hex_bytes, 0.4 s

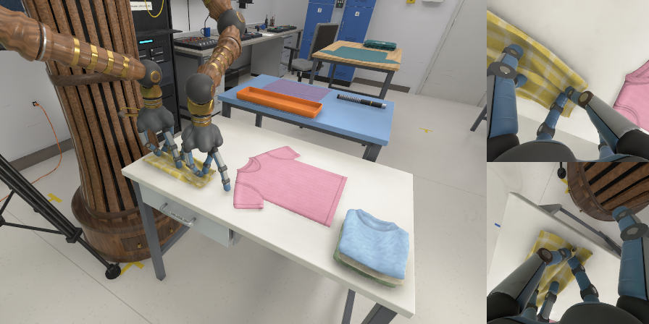R -279 511 784, 0 100 0, 68 0 74, 0, tips 0 -8 179, 115 0 177, 0 10 179, -116 0 177. L -105 510 676, 0 100 0, 68 0 73, 0, tips 0 5 181, 115 0 177, 0 -12 180, -115 0 177. Base. Camera 1231, 4 57 82, 100 -6 0

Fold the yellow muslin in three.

7F07CF6E5800800800FFF8008008008008008008008008008008008007FB7DA6E8800800800FFF800800800800800800800800800800800800800800800
